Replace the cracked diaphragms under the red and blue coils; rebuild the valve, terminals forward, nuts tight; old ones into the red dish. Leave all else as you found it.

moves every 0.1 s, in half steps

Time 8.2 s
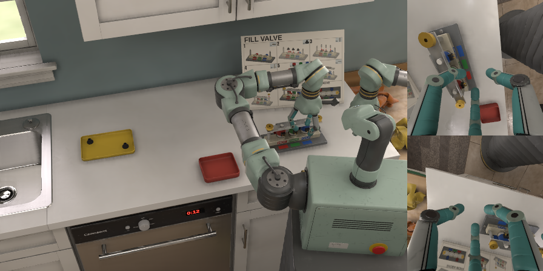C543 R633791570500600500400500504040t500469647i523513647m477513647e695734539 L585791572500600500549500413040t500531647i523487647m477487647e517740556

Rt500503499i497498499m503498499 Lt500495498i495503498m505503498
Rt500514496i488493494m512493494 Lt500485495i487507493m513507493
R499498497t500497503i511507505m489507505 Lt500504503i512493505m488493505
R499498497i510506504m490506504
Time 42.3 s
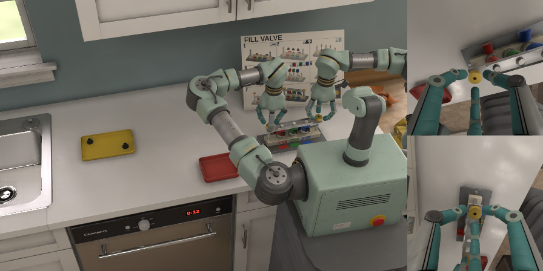C543 R602797595499600500477500403035t500474647i521513646m478512647e671733580 L556797583500600500595500531035t500525647i522488647m478487647e495734548

R501498496500644500500 L500498498500642500500
R500498498500642500500 L500498498500642500500
R500498498500642500500 L500498498500644500500
R500500498500642500500 L500498498500642500500
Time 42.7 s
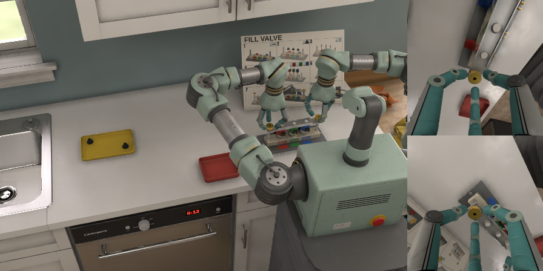C543 R603797594500600500411500455035t500474647i521513646m478512647e672737580 L556797583500600500585500448035t500525647i522488647m478487647e496731548

R500502498500642500500e497522506 L500502498498642500500
R500506498500644500500 L500506498498642500500
R500508498500636500500e495536507 L500508498500636500500
R500506498500596500500e499536506 L501506496500596498500
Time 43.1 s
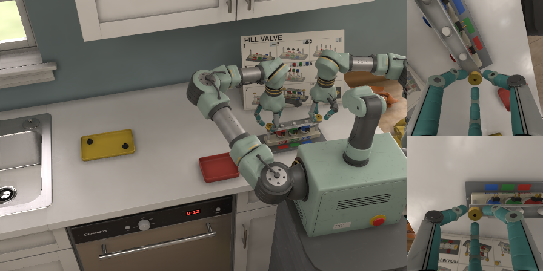C543 R603798595500600500407500538035t500474647i521513646m478512647e672742581 L556798583500600500517500401035t500525647i522488647m478487647e497728548

R501502496
L500498498500516500500
hold
hold
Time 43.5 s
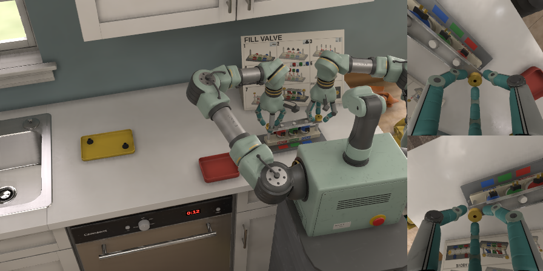C543 R603799594500600500418500557035t500474647i521513646m478512647e672744582 L556798583500600500494500400035t500525647i522488647m478487647e497728547

R500498498500498500500t500505500i497498501m504498500 L500498498500496500500t500496500i496502500m504503500
R500498498500494500500t500506500m505498500 L500498498500492500500t500495500i495503500m505503500
R500498498500492500500t500506500i496498500m505498500 L500498498500490500500t500495500m505503500
R501498496500484500500t500506500i495497500m505497500 L500496498500484500500t500495500i495503500m505503500
